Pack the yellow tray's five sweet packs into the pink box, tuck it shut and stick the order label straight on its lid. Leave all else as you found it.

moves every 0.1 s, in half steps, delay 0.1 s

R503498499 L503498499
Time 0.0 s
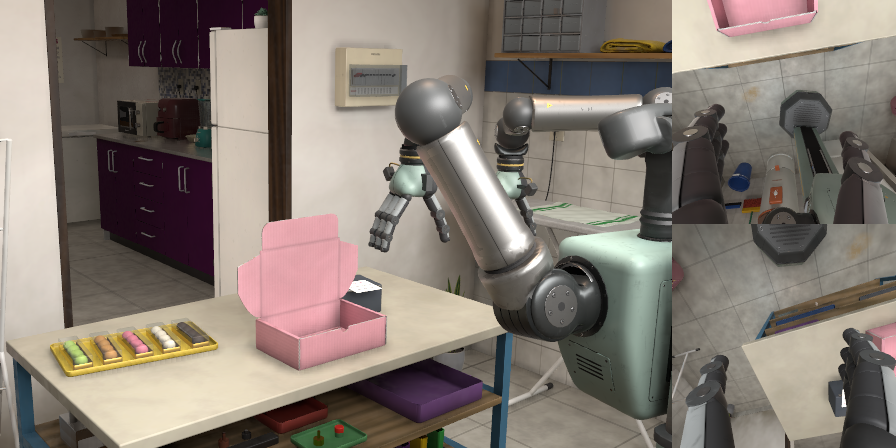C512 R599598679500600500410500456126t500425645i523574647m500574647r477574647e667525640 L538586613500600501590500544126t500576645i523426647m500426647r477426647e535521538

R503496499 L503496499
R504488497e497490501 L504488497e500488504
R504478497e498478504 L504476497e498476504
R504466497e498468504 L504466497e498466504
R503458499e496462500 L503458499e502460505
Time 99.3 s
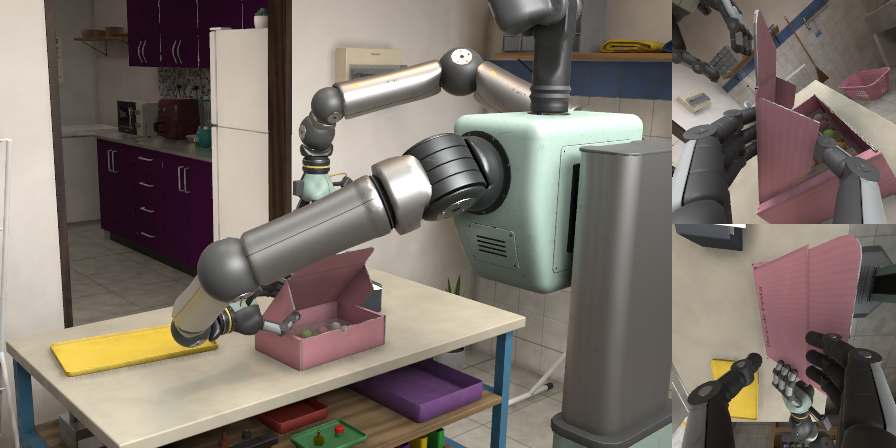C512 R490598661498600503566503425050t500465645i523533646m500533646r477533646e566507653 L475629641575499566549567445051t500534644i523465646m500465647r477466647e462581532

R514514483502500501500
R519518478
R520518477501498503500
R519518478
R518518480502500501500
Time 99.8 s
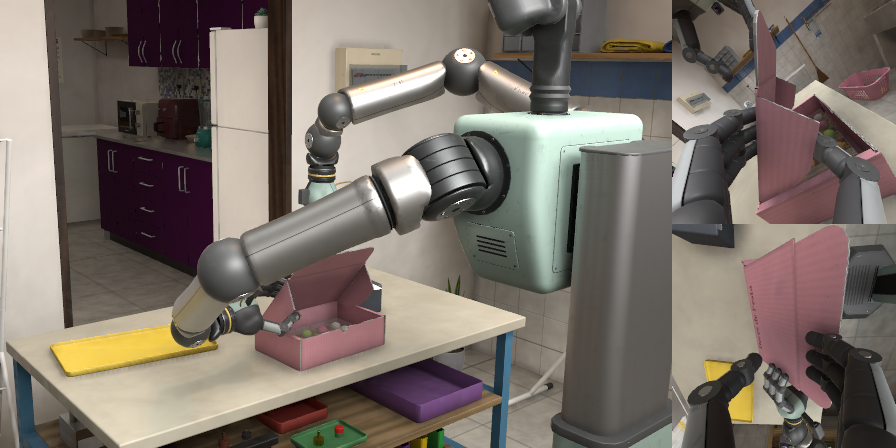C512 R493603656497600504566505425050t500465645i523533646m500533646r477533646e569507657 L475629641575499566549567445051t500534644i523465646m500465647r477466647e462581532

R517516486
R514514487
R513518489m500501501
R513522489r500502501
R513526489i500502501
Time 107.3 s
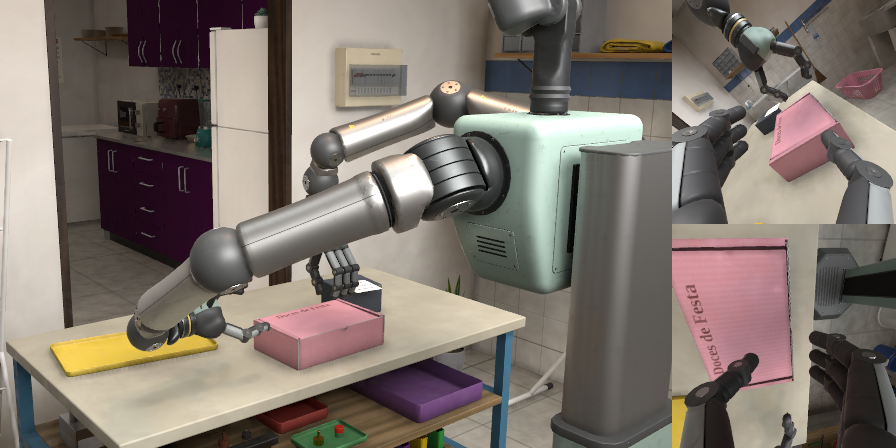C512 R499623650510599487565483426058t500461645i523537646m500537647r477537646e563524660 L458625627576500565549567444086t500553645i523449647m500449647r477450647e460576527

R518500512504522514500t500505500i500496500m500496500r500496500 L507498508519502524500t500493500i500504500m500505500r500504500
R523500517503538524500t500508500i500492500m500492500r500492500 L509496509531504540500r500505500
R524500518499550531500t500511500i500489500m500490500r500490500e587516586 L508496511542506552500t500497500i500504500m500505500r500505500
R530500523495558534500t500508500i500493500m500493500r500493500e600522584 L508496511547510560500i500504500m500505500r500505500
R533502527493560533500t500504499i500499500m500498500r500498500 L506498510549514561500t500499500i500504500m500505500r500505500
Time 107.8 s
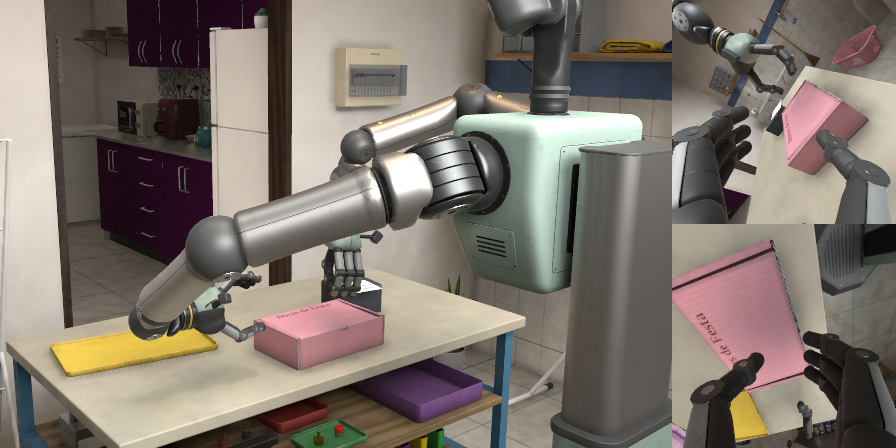C512 R504624654483598489535495406040t500470645i523527646m500528647r477528646e583526680 L459625630577510563513594468075t500547645i523453647m500455647r477455647e457569529

R537504529490560531500t500501500i500499500m500499500r500499500 L504496509547516560500t500498500i500504500m500505500r500505500
R537502532487560532500t500504500i500496500m500496500r500496500 L507496513546518562500t500497500i500505500m500505500r500505500
R539502533486560529500t500502500i500499500m500499500r500499500 L508498518544522561500t500496500i500505500m500505500r500505500
R541504534485560528500t500507498i500497499m500497499r500497499e595538531 L509498521543526560500t500495500i500505500m500505500r500505500
R538506534482558529500t500502500i500498500m500498500r500498500 L510496524544528558500t500495500i500505500m500505500r500505500
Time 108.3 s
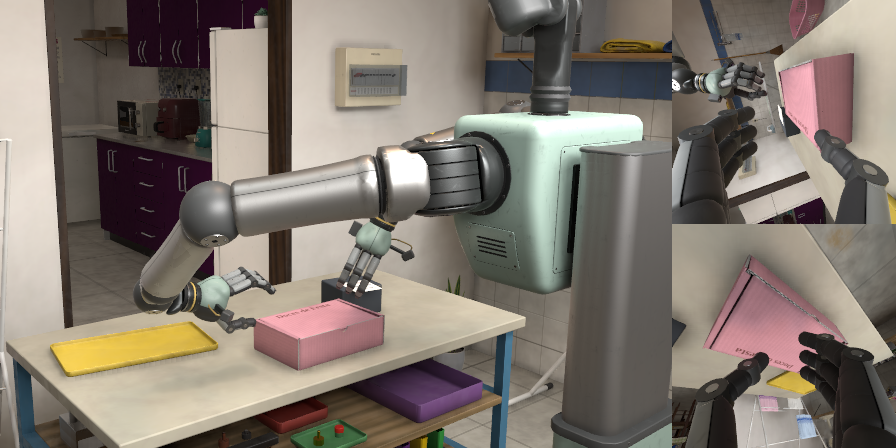C512 R513625663452588496480485403033t500474645i523525646m500525646r477525646e612537695 L460626634577530557456589513064t500544645i523460647m500462647r477463647e455557537

R538506534482558529500t500502500i500499500m500499500r500499500 L510496524544530558500t500495500i500505500m500505500r500505500
R539504533481558526500t500505499i500498500m500497500r500497500 L511498522540532556500t500495500i500505500m500505500r500505500
R537502532478560527500t500499500i500499500m500499500r500499500 L511496522539536558500t500495500i500505500m500505500r500505500e501452539
R536504531478560527500t500502500i500499500m500498500r500499500e566538500 L511498522537540557500t500495500i500505500m500505500r500505500e506458535
R536506531481558526500t500498501m500500501e557534497 L509498521537542554500t500495500i500506500m500505500r500505500e508464536
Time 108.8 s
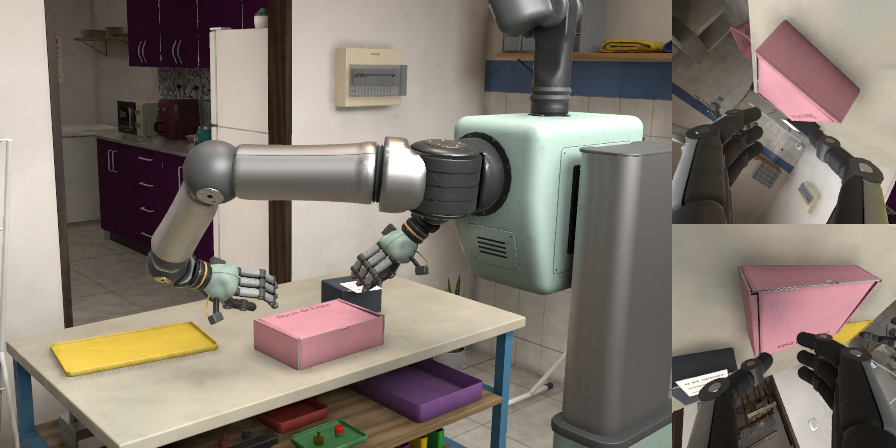C512 R522626673434574514439458433028t500477644i523523646m500523646r477523646e634549697 L462626640572551547431543559050t500537645i523467647m500469647r477470647e455543547

R535504533481558526500t500498501e551536494 L509496521537544554500t500495500i500506500m500505500r500506500e508464539
R535506533478558527500e546538491 L510500519535546553500t500495500i500506500m500505500r500506500e509466537
R532504533478558527500 L509496521533550552500t500495500i500506500m500505500r500505500e511468538
R530506532478558527500m500500499 L512496520530552550500t500495500i500506500m500505500r500506500e514472542
R525508534480560528500 L512496520528554549500t500495500i500506500m500505500r500506500e516474543
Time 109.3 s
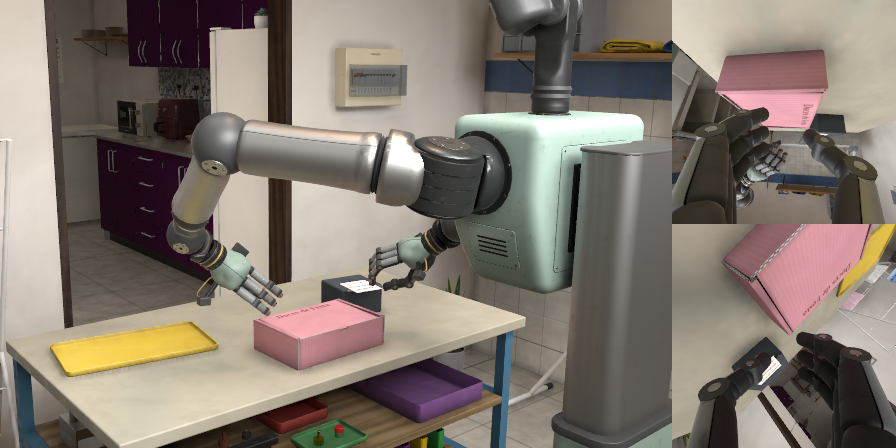C512 R531627683432562538429432483029t500476645i523523646m500523647r477523646e646558695 L464626646560571537458489590036t500530645i523476647m500477647r477478647e457533556

R520510534481558526500 L510498519526556548500t500495500i500506500m500505500r500506500e515478540
R518512535481558526500 L509498516524558547500t500495500i500506500m500505500r500506500e516480538
R513512534483560527500 L507498513523558546500t500495500i500506500m500505500r500506500e514484533
R500516530485560528500 L507498508518560546500t500495500i500506500m500505500r500506500e513490530
R487518525486558526500 L506496506516564545500t500495500i500506500m500505500r500505500e514494533
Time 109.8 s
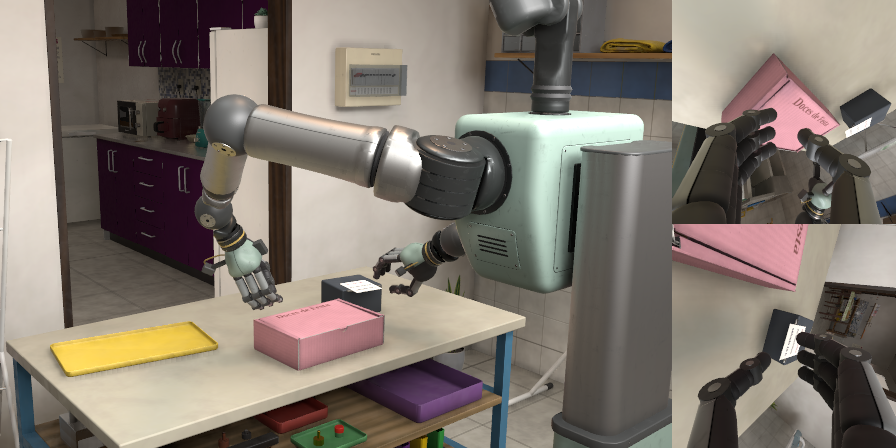C512 R534631694446556563453418532029t500476645i523523646m500523646r477523646e642569694 L465627650540588526521464591022t500524645i523485647m500484647r477487647e460528564

R480520523489544519500 L506496506513566543500t500495500i500505500m500505500e514496533
R480520523493530512500 L506498506509562541500t500495500m500505500e516492534
R488512518498514508500 L506498506506548531500t500495500m500503500e512496527
R494508511501504503500 L506498506505534521500t500495500e510502524
R495504509 L504498502501516510500t500495500e506504515
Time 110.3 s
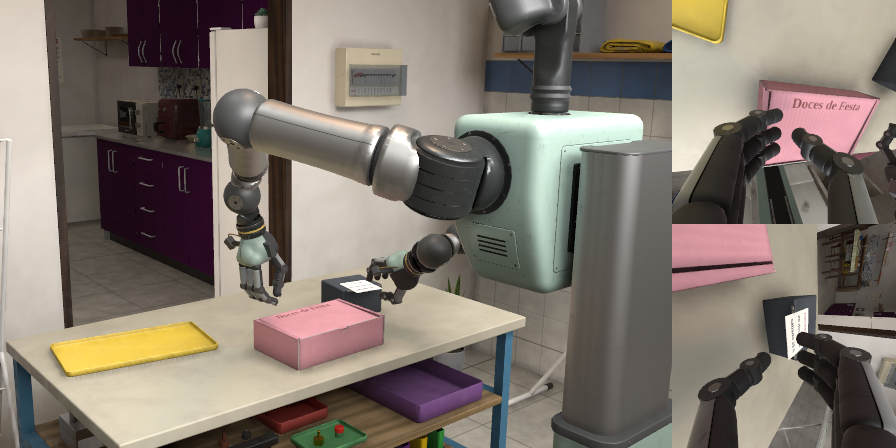C512 R531636700457554572472416547029t500476645i523523646m500523646r477523646e635578691 L466626652521596517571473564010t500517645i523490647m500490647r477490647e463526569

R494506506 L503500499500504504500t500495500
R496502503 L501498498t500498499i500502499m500502499r500502499
Lt500495498i500504499m500503499r500503499
Lt500499500i500501500m500501500r500501500
R503498499 Lt500497499i500501499m500501499r500501499
Lt500500501i500498500m500498500r500498500
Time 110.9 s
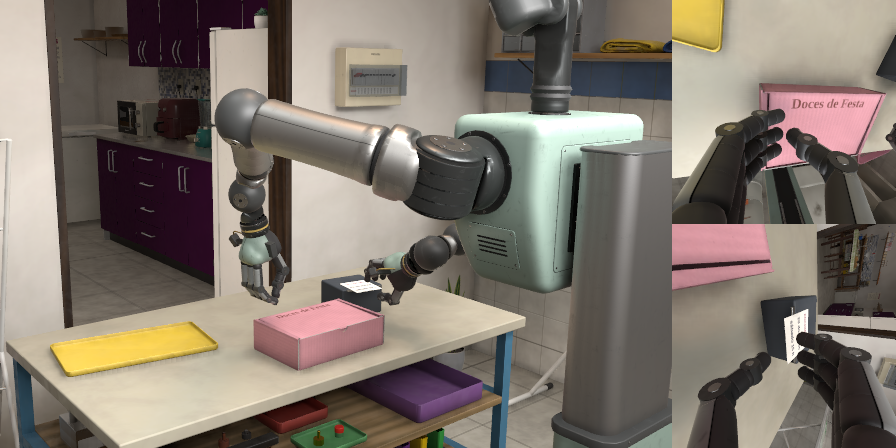C512 R530637701457554572472416546029t500476645i523523646m500523646r477523646e634578691 L466626652519597517573474563002t500511644i523492646m500492646r477492646e463526570

Lm500498501
R499498497 L499500497
L500500496
hold
hold
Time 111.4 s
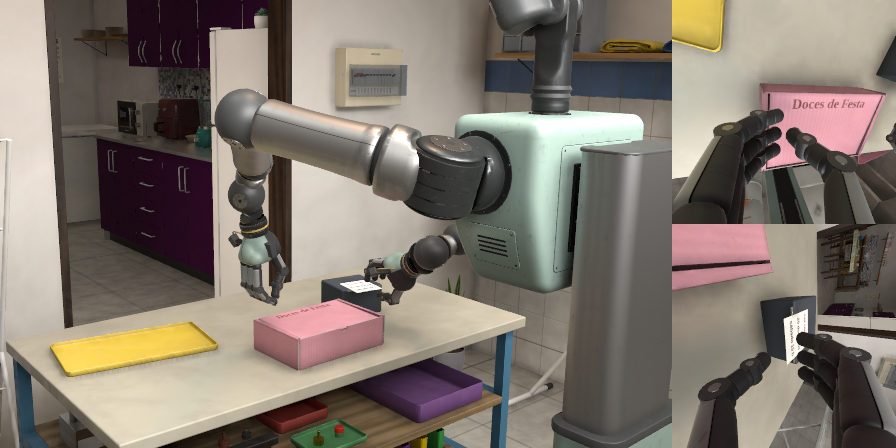C512 R529637701457554572472416546029t500476645i523523646m500523646r477523646e634578691 L466627652519597517573474563005t500511645i523490646m500489647r477490646e463526570

hold
R493508512
R486518526 L501498498
R482520533497502501500
R481516535
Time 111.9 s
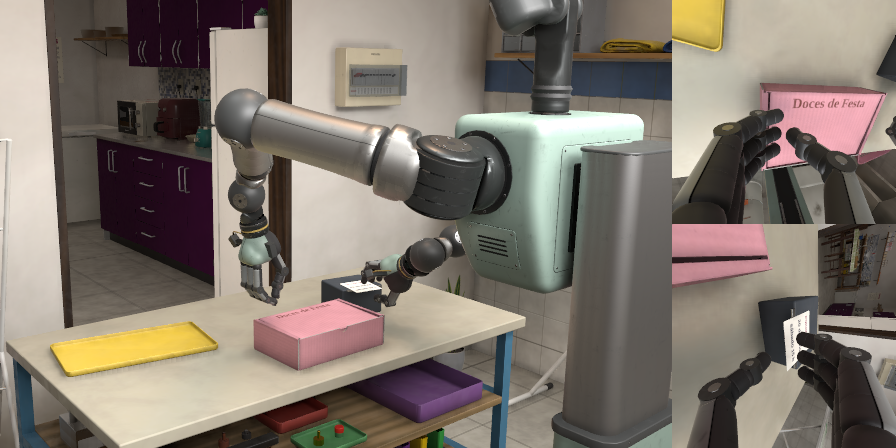C512 R526640706458555572473416547029t500476645i523523646m500523646r477523646e632580690 L466627652519597517573474563005t500512645i523490646m500489647r477490646e463526570

R484510530
R488502523
R496500511
R501500503
hold
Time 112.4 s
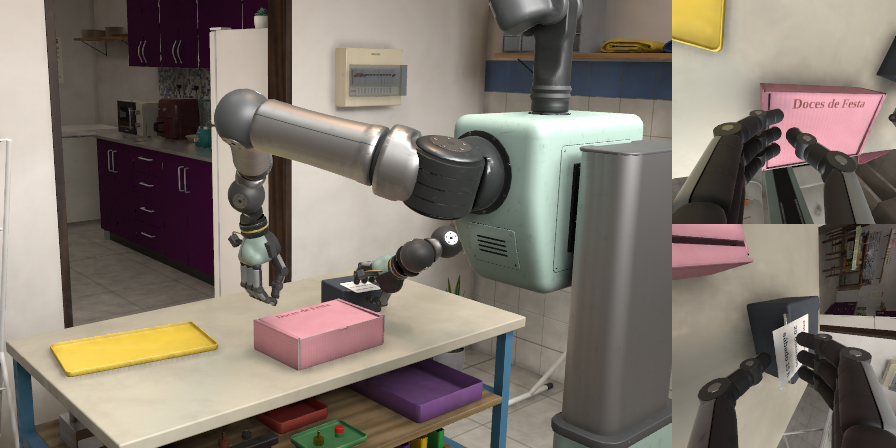C512 R523642711458555572473416548029t500476645i523523646m500523646r477523646e631581690 L466627652519597517573474563005t500512645i523490646m500489647r477490646e463526570

R501498498
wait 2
Rt500506500i500502500m500496500r500501500
Rt500509498m500493498
Rt500509498
Rt500509498m500493498
Rt500508498m500494497
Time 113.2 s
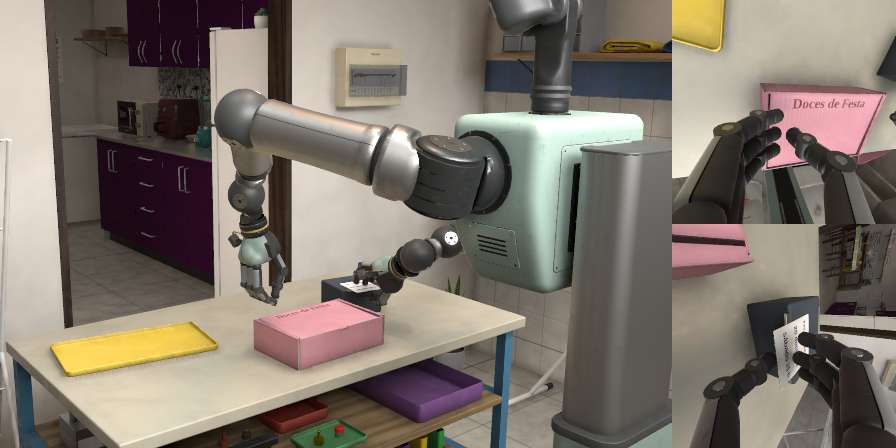C512 R523642711458555572473416548014t500484643i523525646m500516644r477524646e631581690 L466627652519597517573474563005t500512645i523490646m500489647r477490646e463526570

Rt500508498m500494497
Rt500508498m500494498
Rt500507498m500495499
Rt500507498m500496499
Rt500507498m500495498
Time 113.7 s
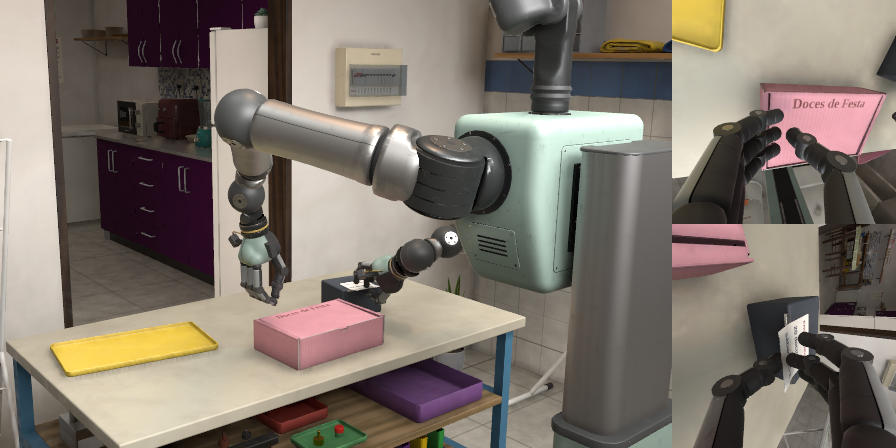C512 R523642711458555572473416548000t500494641i523525646m500510642r477524646e631581690 L466627652519597517573474563005t500512645i523490646m500489647r477490646e463526570

hold
Rt500506499
R501496498t500506499
R502484496t500506498
R505470491t500506498
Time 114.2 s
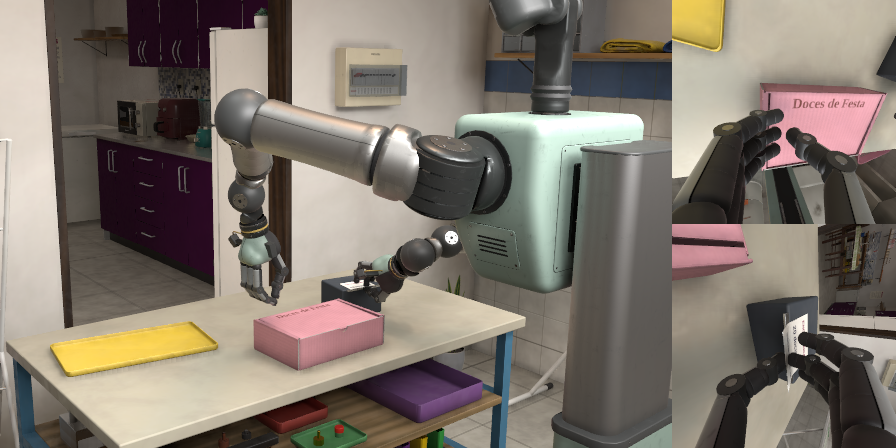C512 R523640711458555572473416548000t500497642i523525646m500511643r477524646e631581690 L466627652519597517573474563005t500512645i523490646m500489647r477490646e463526570

R508458486
R511450479
R513440468
R513434455
R495446438502496501500
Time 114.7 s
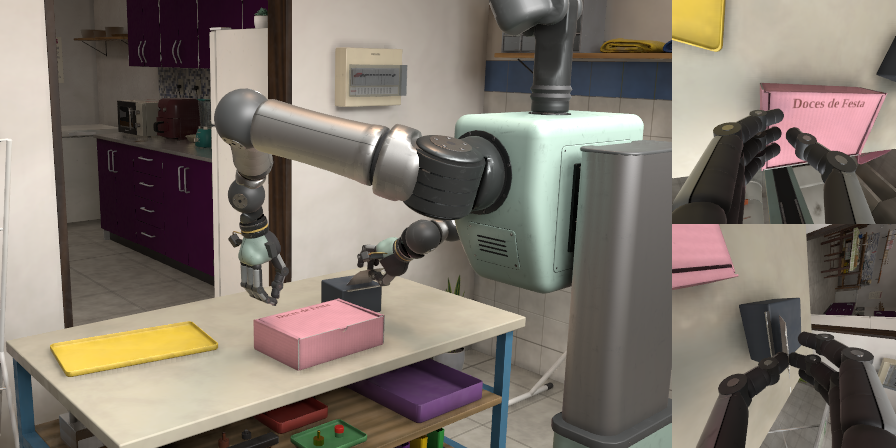C512 R526625702457555572473416548000t500498642i523525646m500511643r477524646e637589686 L466627652519597517573474563005t500512645i523490646m500489647r477490646e463526570

R472466421502492501500
R453484415501492498500
R446496416501492498500
R444502415502490501500
R445502418502490501500
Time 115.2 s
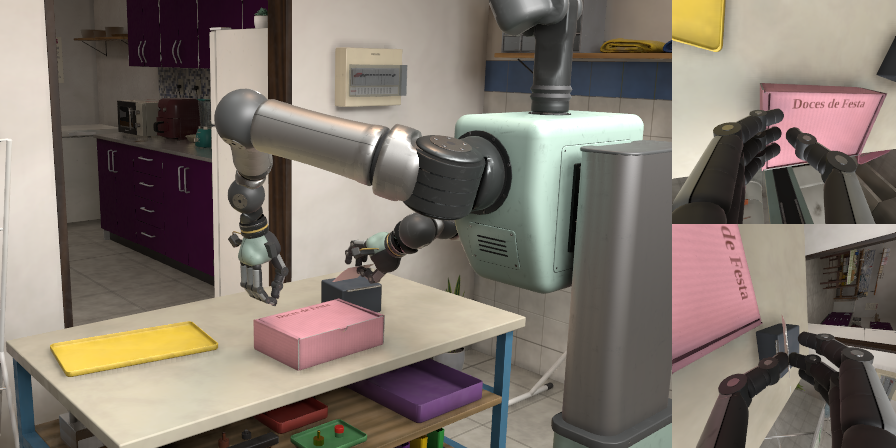C512 R513622679451554568468416544000t500498642i523525646m500511643r477524646e622593683 L466627652519597517573474563005t500512645i523490646m500489647r477490646e463526570

R446502416500490500500
R447502417500492500500
R449504422500492500500
R455502432500492500500
R469500449500494500500
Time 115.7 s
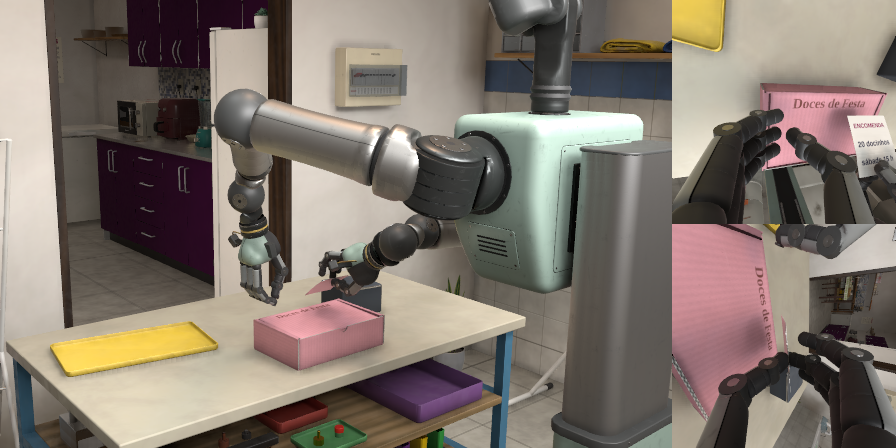C512 R500623660447554565465416541000t500498642i523525646m500511643r477524646e602594676 L466627652519597517573474563005t500512645i523490646m500489647r477490646e463526570

R482500470499496502500
R494500485
hold
hold
hold
